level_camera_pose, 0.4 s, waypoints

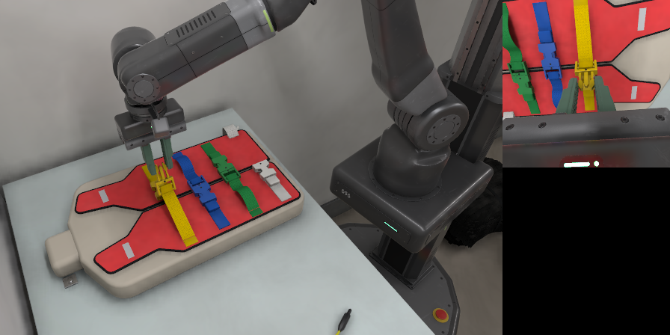R -170 586 600, 3 100 -5, -87 0 -50, 23. Camera 746, 0 70 71, 100 -1 0
R458646400503600495413500450023

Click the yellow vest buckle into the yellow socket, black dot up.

R459657397515595474413500450021
